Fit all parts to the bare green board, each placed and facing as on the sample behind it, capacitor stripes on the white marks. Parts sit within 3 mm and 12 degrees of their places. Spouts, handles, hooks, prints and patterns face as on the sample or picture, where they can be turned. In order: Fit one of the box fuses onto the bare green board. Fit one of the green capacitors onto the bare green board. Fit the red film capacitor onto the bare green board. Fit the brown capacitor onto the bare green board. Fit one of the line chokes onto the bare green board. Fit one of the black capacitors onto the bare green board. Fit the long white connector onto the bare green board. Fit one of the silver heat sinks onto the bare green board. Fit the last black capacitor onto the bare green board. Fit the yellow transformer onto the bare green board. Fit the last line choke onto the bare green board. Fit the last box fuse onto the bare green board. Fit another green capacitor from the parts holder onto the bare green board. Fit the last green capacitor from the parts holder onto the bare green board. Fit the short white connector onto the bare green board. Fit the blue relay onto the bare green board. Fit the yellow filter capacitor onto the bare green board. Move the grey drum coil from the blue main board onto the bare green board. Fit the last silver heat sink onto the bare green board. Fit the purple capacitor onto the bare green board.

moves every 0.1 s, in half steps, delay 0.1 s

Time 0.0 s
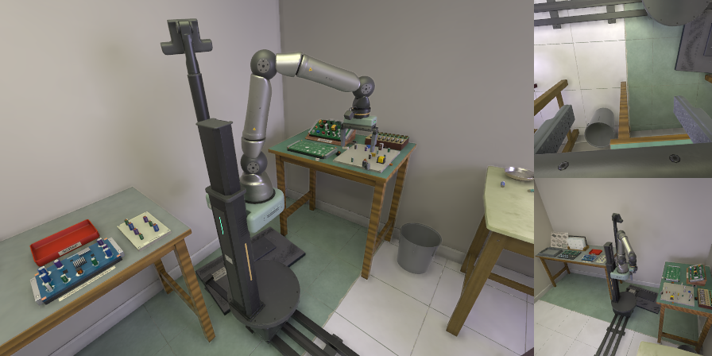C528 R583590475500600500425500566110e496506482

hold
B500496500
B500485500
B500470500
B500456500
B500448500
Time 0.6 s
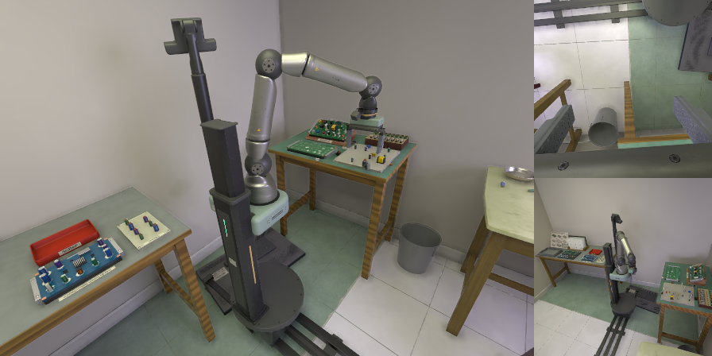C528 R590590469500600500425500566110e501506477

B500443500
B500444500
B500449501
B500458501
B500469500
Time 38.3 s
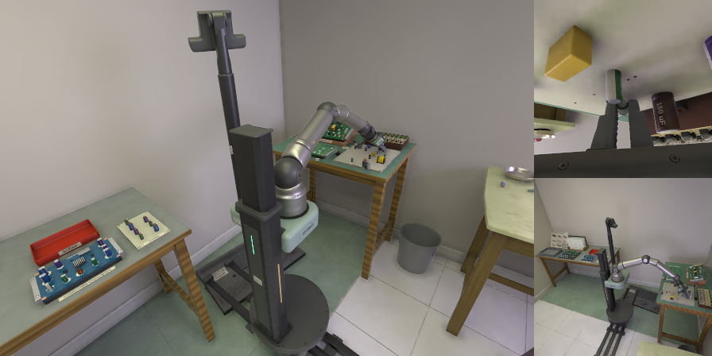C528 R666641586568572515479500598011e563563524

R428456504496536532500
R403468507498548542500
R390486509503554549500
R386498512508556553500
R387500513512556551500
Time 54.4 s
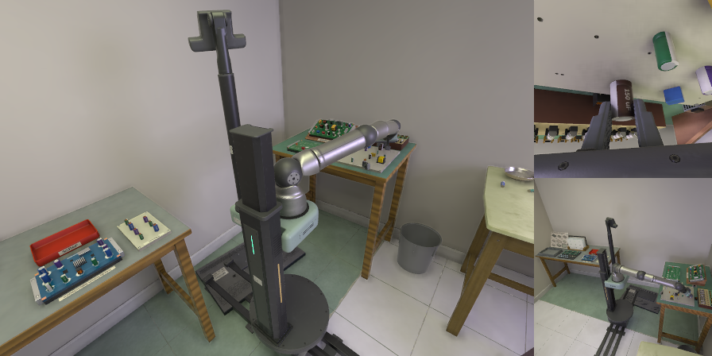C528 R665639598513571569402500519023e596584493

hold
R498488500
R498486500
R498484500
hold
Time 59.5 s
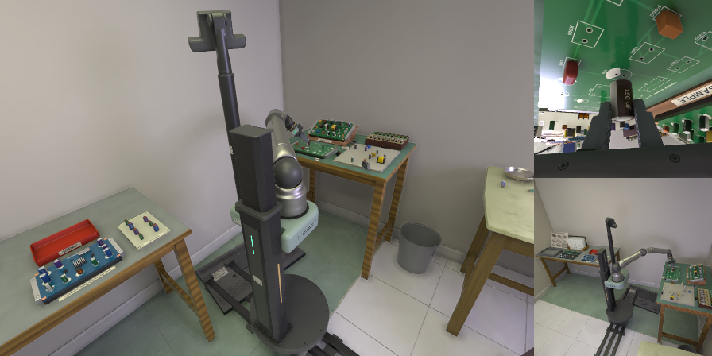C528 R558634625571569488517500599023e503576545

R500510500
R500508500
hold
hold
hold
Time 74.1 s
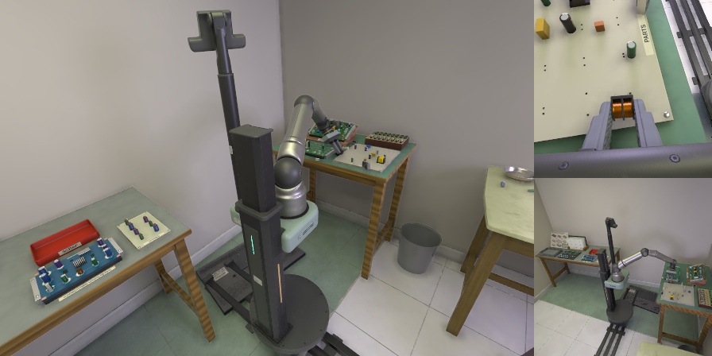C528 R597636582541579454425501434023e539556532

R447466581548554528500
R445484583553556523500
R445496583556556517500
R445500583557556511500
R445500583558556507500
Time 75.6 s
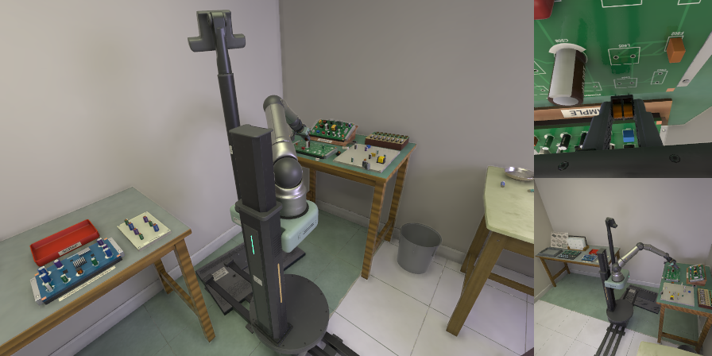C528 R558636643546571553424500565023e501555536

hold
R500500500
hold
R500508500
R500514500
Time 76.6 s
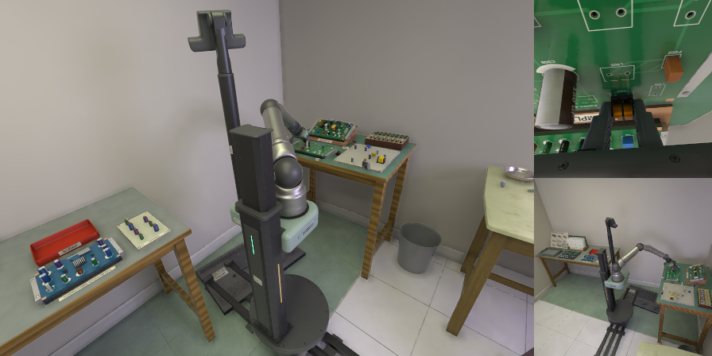C528 R557640644547570553425500566023e499558537

R500504500
R500506500
R500504500
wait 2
R500502500500500502510
R500502500500500502507
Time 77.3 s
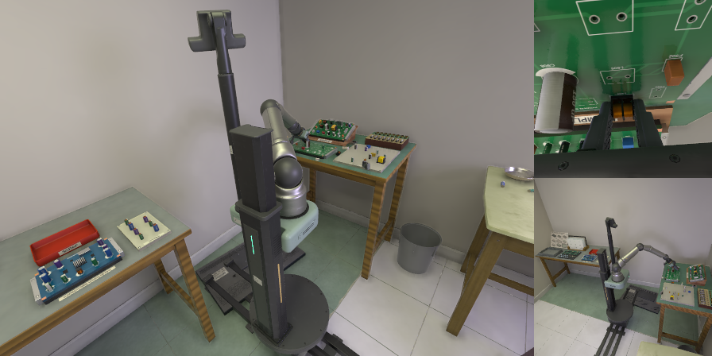C528 R557640644547570553425500566023e499558538

hold
hold
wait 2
R500484500
R500468498
R503456496
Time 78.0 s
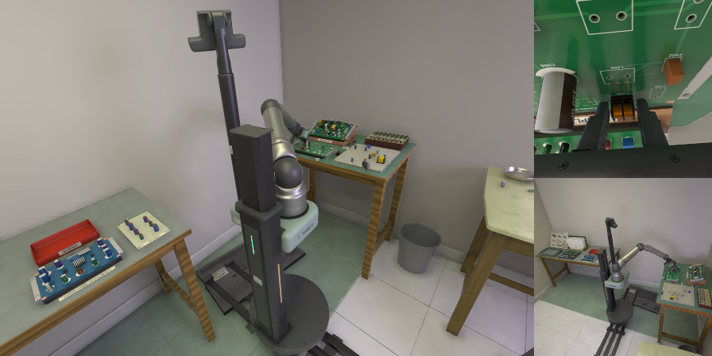C528 R557639644547570553425500566030e499557537

R511456494498500502500
R538468483493500505500
R567486470490500508500
R594498457487500512500
R608504450485500513496
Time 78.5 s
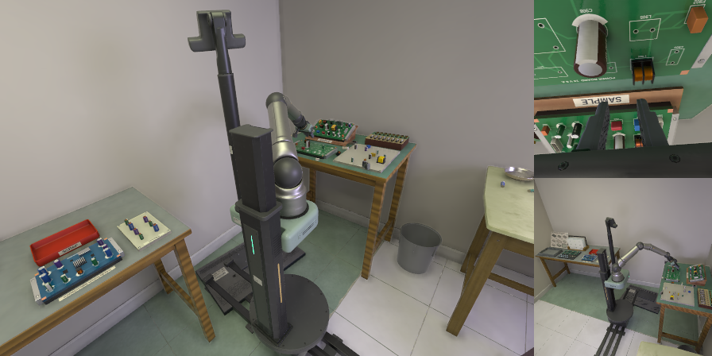C528 R565630640544574550425500566030e508549534

R612508447483500515500
R610510448483498515500
R614512447485498515500
R614514447485500515500
R612514447483500513500
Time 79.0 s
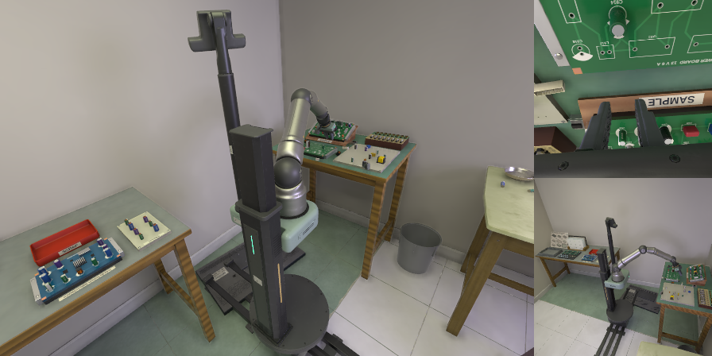C528 R596632625533586538425500566026e538548528

R610512448483498513500
R605512451485500513500
R596510456487500512500
R565508470490500508500
R536506485495500505500
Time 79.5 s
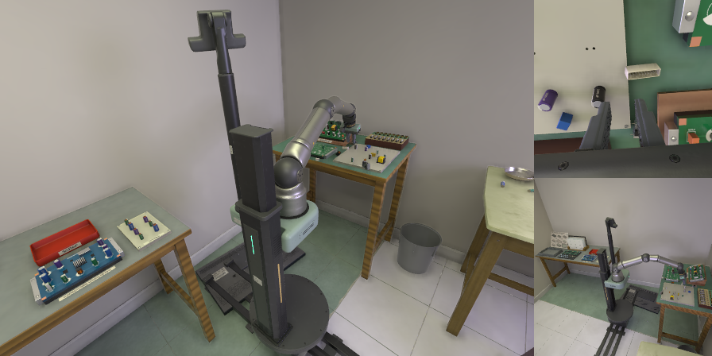C528 R626636611521595525424500565026e561563525

R513502494
hold
hold
hold
R500518500
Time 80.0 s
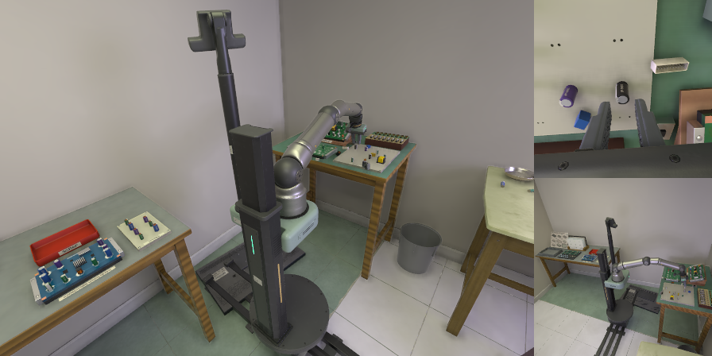C528 R631636609519596523424500565026e565568525

R498534500
R498532502498500500500
R498520500
R500510500
hold
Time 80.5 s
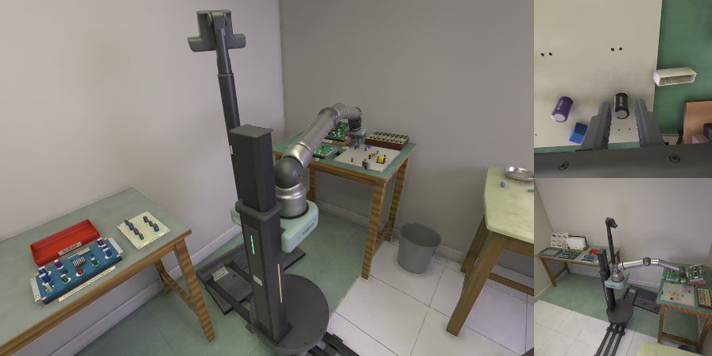C528 R630642609519596522424500565026e565570525

hold
R500500500500500500474
hold
hold
hold
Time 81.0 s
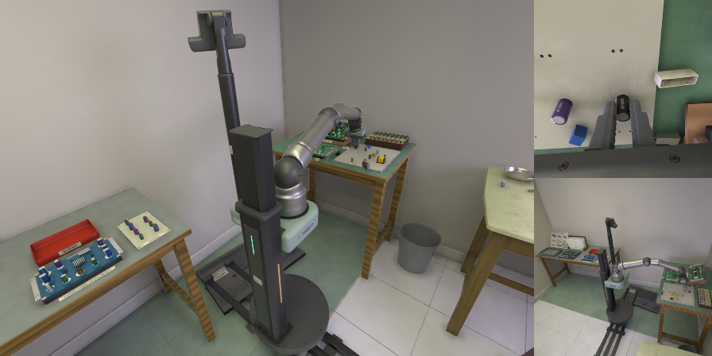C528 R631643609519596522424500565014e565570525

hold
R500496500
R500494500
R500494500
hold
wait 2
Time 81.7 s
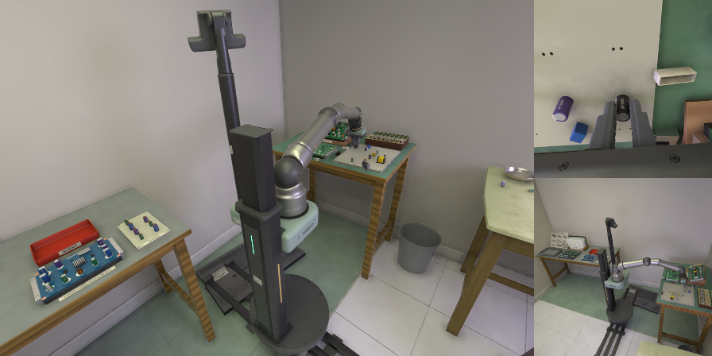C528 R631642609519596522424500565014e565570525

R498486500
R490472500
R460462496
R428464494
R398476490
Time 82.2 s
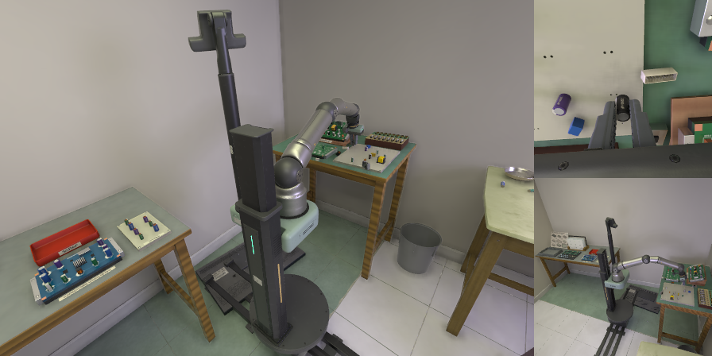C528 R624636608519596522424500565014e562563524

R382494489
R374502487
R374506487
R374508487500498500500
R374508487
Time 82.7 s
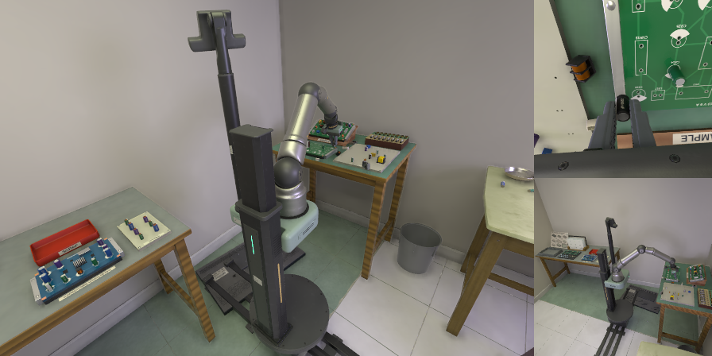C528 R591635605520595522424500565014e543541521

R380508489
R392508491
R426506494
R462504495
R486502497500500502500
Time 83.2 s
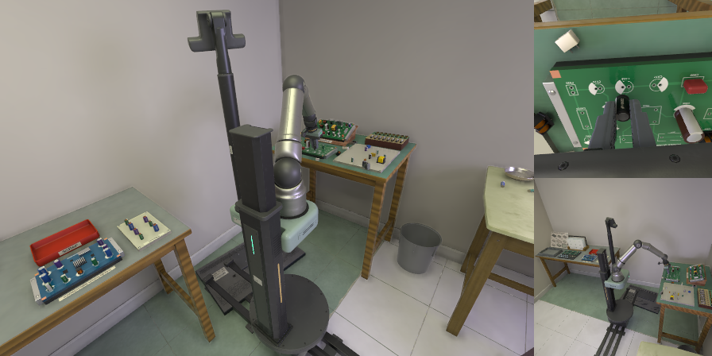C528 R564636603520595523424500565014e526532518

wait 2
R500500500
hold
R500506502
R500512502
R500514500500502500500
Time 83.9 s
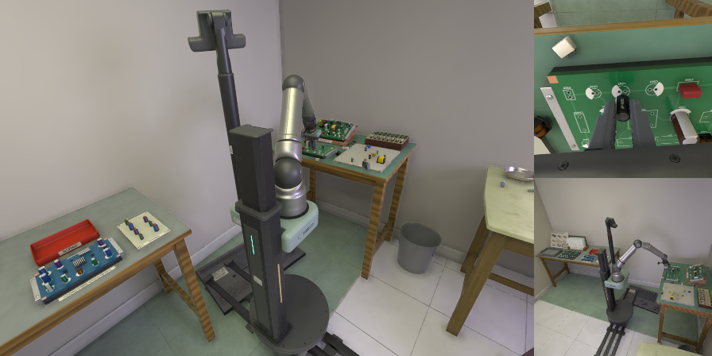C528 R563637603519596523424500565014e525532518

R500514500
R500512500
R500510500
hold
hold
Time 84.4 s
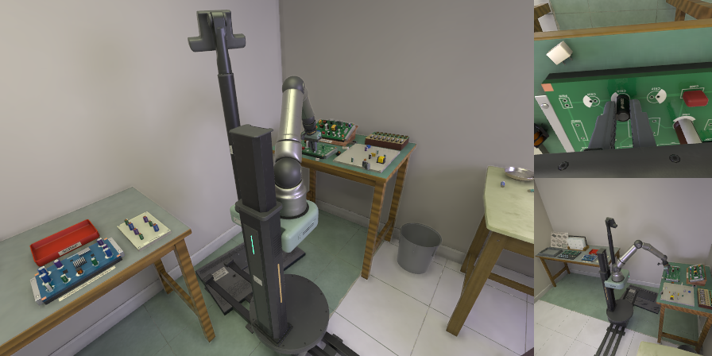C528 R563640603519596522424500565014e525533520

R500502500500500500510
R500502500500500500508
hold
hold
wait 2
R500486500
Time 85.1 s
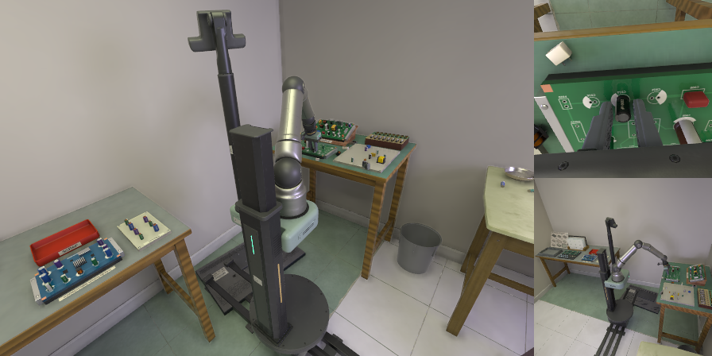C528 R563641603519596522424500565022e525533520

R500470500
R504458501
R516454503498500500500
R545468509496502497500
R577486515495504495500
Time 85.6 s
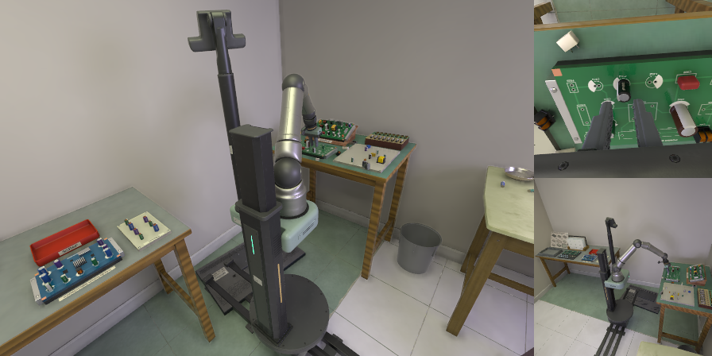C528 R564632603519596522424500565022e525531517

R602504520495506495500
R616514523495506495528
R620522522493506493500
R618526521493506493500
R612528522493506493500
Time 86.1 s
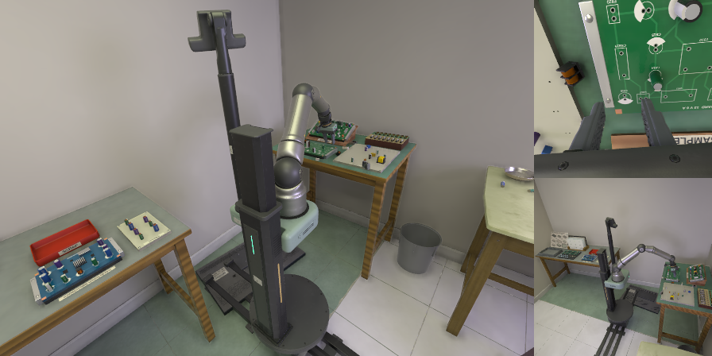C528 R592633608525596515428508569051e537544525

R602528520495506495500
R569520513497504495500
R537512507
R513504505
hold
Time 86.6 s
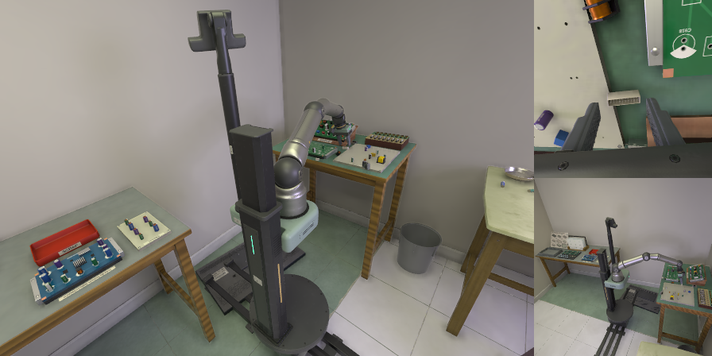C528 R615639612530595509431514571050e550564532

hold
hold
R502502500492502500500
R500506500485502501500
R498518500
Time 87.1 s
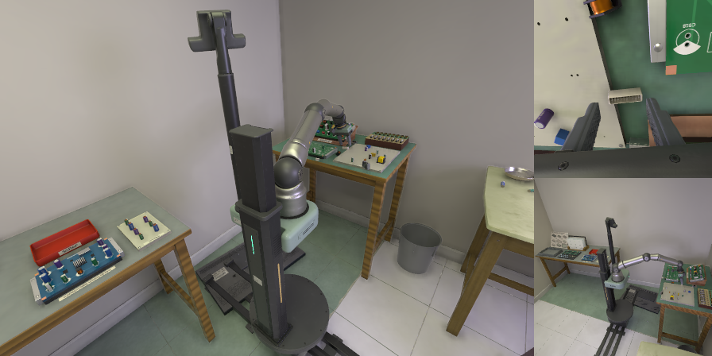C528 R615639612530595507432516571050e551567533

R498520500498500502500
R500520500
R502518500
R500510500
hold
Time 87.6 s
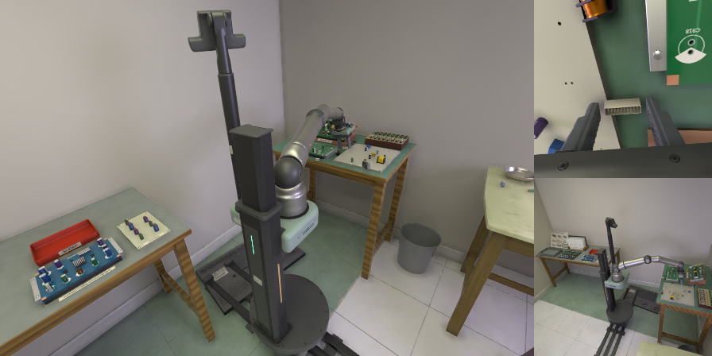C528 R615644612529596503432518571050e552573534

hold
R500498500500500500460
R500500500500500500460
R500500500500500500460
hold
R500500500500500500460
R500500500500500500490
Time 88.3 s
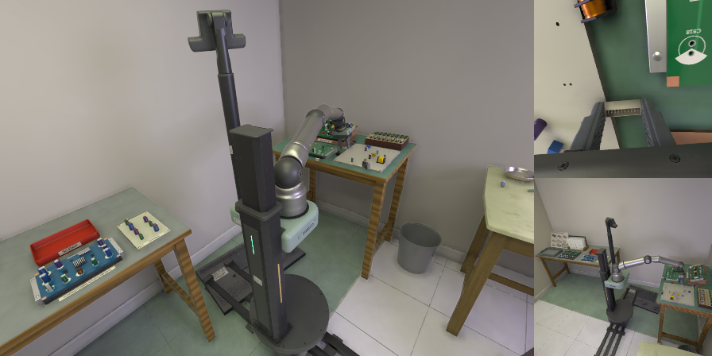C528 R615645612529596503432518571039e552573534

R500500500500500500490
R500500500500500500490
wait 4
R494486497500508500500
R487470495502518500500
R473462491504536501500
R460466486508556502500
R448480484510568502500
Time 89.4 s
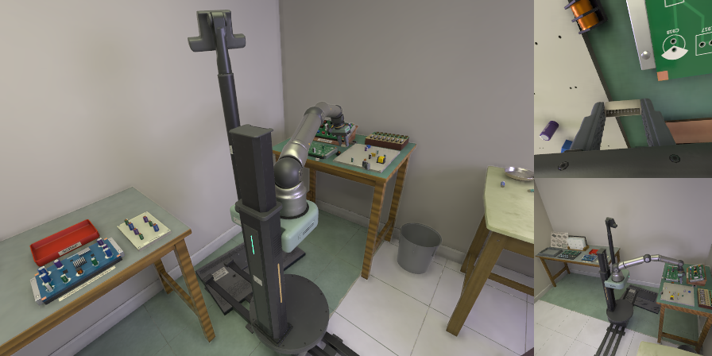C528 R612640611529596500444517581039e549569534

R447494481508572500500
R447500481508574500500
R447498481509574498500
R447500481509572496500
R446502483507572495500
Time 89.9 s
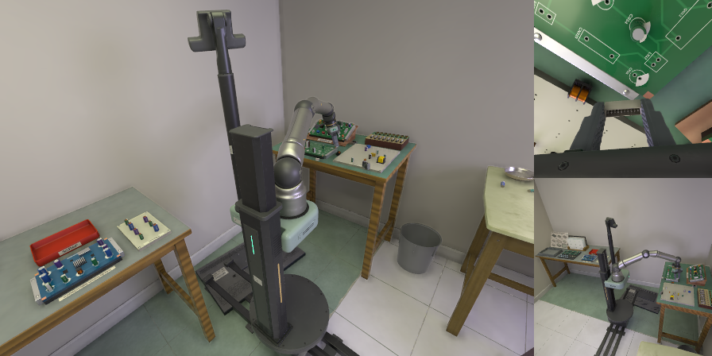C528 R597637606526596490508508599039e538561536

R448504484505570493500
R454506485505564493500
R467504490505544495500
R483502493502524498500
hold
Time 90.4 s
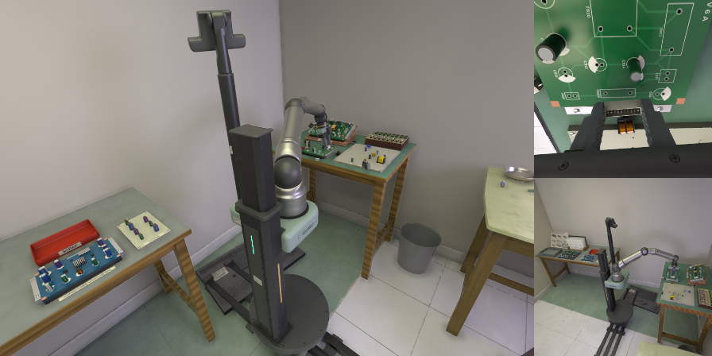C528 R584638602523596481563500578039e528559537

hold
R500500500500500500500
hold
hold
R500506500
R500512500
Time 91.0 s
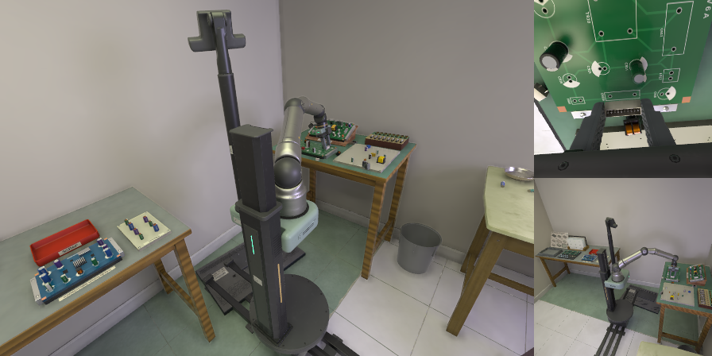C528 R584638602522596480566500575039e527559537

R500514500
R500514500
R500512500
R502514500
hold
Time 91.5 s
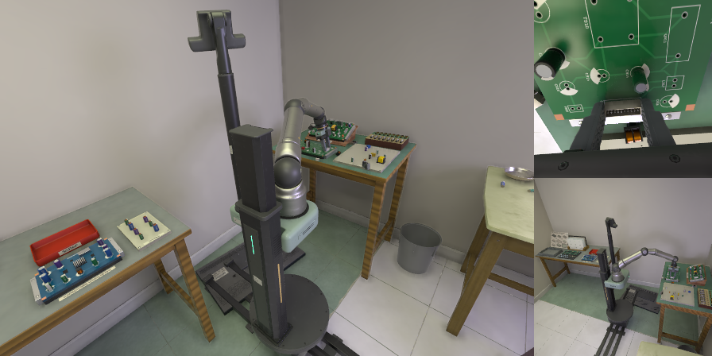C528 R583641602522596481566500575039e527560538

hold
R500500500
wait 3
R500500500500500500510
R500500500500500500507
hold
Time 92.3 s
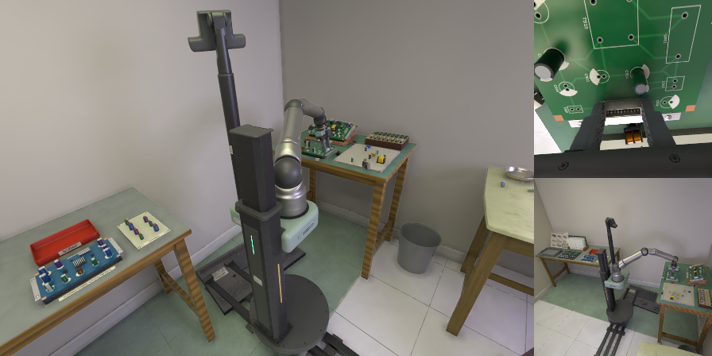C528 R583641602522596480566500575049e527560538

hold
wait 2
R500486500
R504468503500498498500
R518448512499488494500
R538438524500474490500
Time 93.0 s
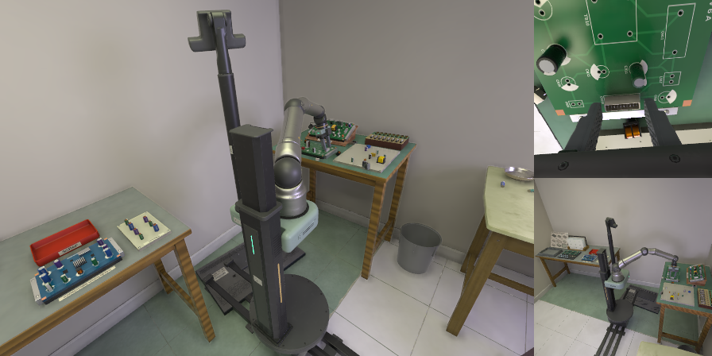C528 R584638602523595481566499575046e527559537

R569448542502454480500
R597464558505434473480
R607484568508424469500
R611496569512422468500
R608502570518420471500
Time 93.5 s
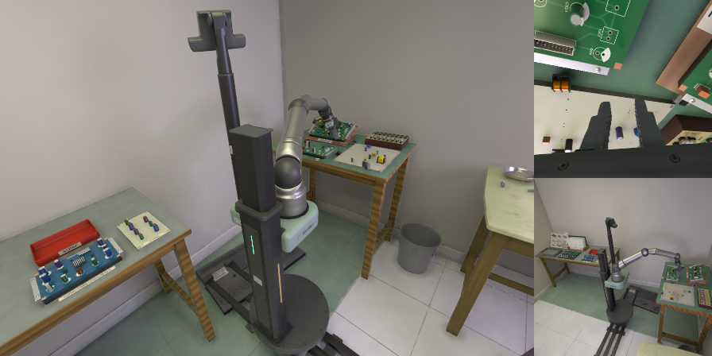C528 R604626615546589501521488597026e533560537

R608506570519418475500
R605516568521420478500
R596530564522424480500
R572538547521444486500
R550548528516466493500
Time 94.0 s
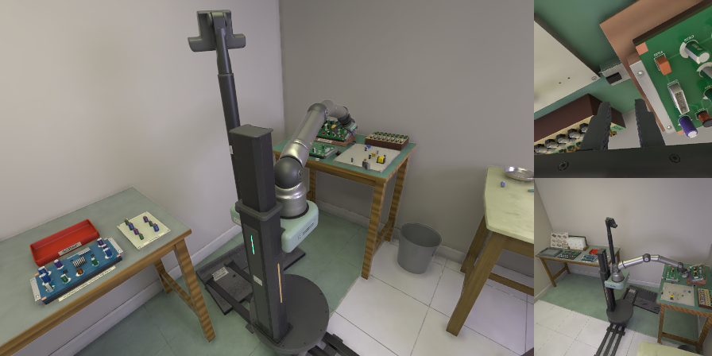C528 R633630634545573552446476580026e557568530

R524546515507482497500
R509536504
R498518500502498500500
R498508500
hold
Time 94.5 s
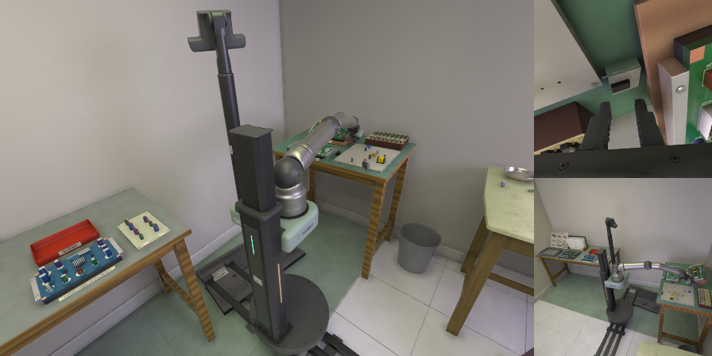C528 R640640637538567564433473569026e568581527

hold
R498508502
R497514504
R497516504
R497514504
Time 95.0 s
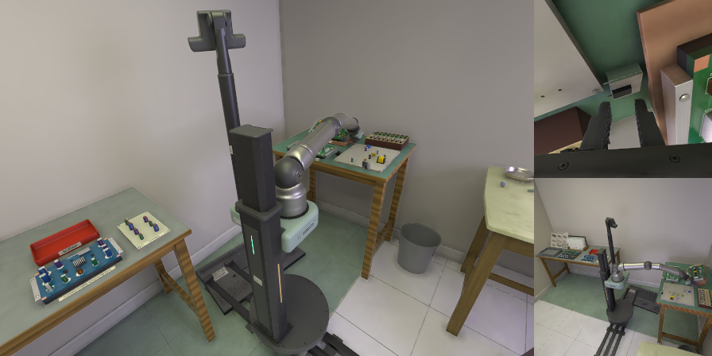C528 R640641637537567564433472569026e568582527

R497512504
R498510502
hold
hold
hold
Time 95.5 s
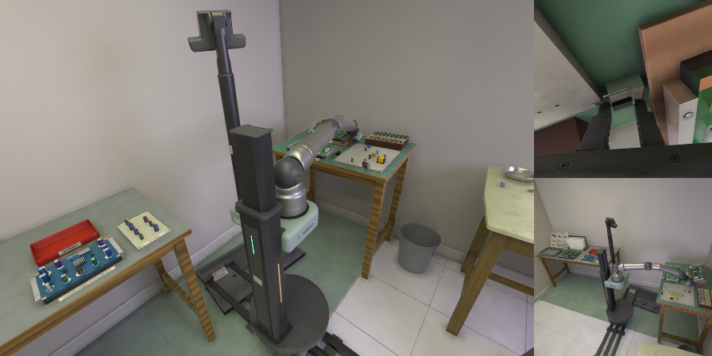C528 R639644638538567564433472569026e567584528

hold
R500500500500500500474
hold
hold
R502504500
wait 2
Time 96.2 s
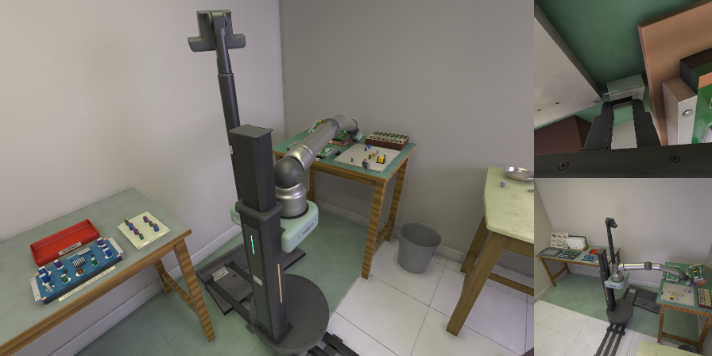C528 R639644638538567564433472569020e567584528

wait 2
R500500498
R500496498
R500492498
R502488498
R505484497
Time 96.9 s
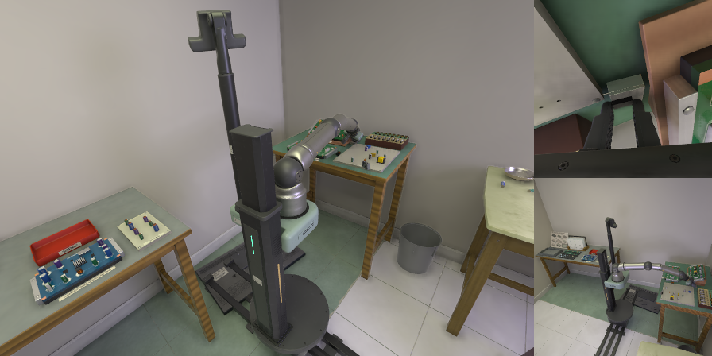C528 R639643638538567564433472569020e568583527

R505482497
R503480496
R502482498
R502490498
hold
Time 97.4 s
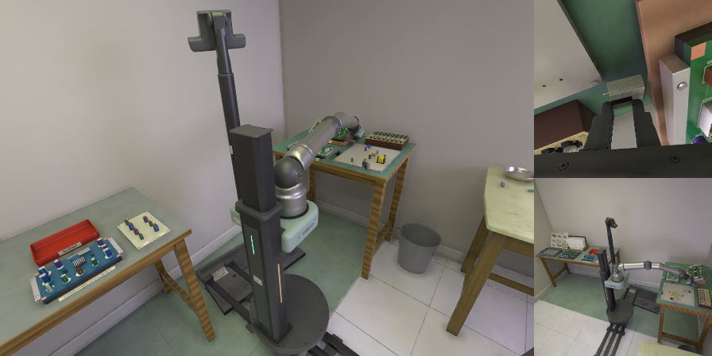C528 R640638637538567564433472569020e568580526

hold
hold
R496496489500498500500
R491494476500492498500
R480490447498484498500
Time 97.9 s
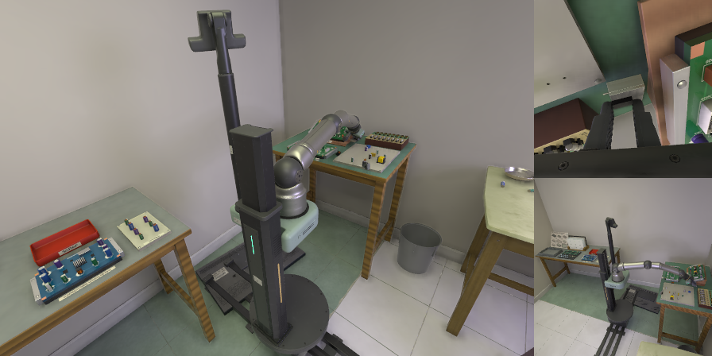C528 R640637635537567565432473568020e568578526

R466494424494474497500
R455494406495468495500
R451500395495464495500
R450502392497462495500
R454504401497464495500
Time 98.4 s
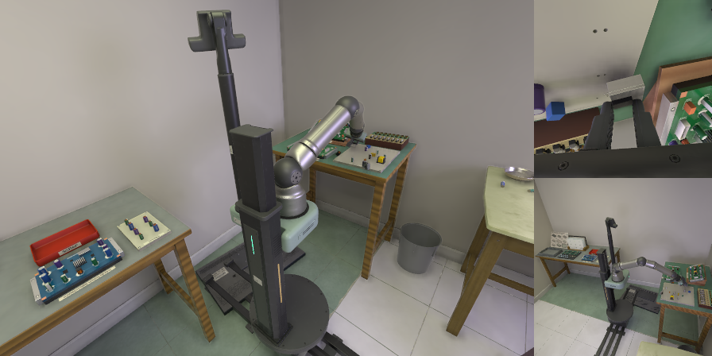C528 R629637611522568570415479548020e578555503

R467510430499474496500
R481516462500486498500
R493520484498494500500
R499512496
R500506500
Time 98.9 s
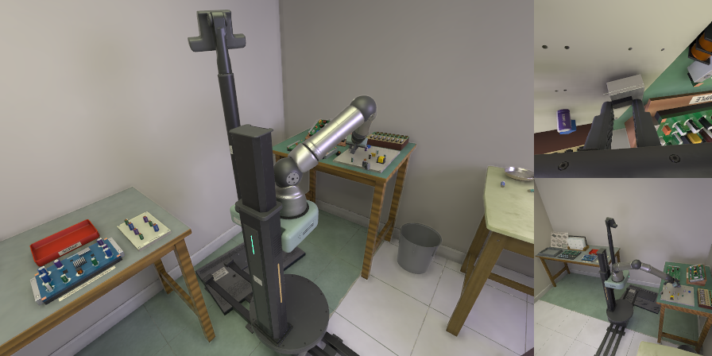C528 R623640598512568572407482533020e587552484

R500506500
hold
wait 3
R502500500
R502500498
hold
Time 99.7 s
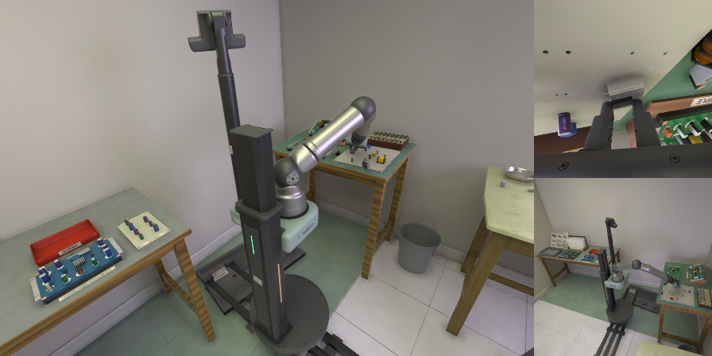C528 R623641598512569572407482533020e588553484

hold
hold
R500500500500500500510
R500500500500500500508
hold
hold
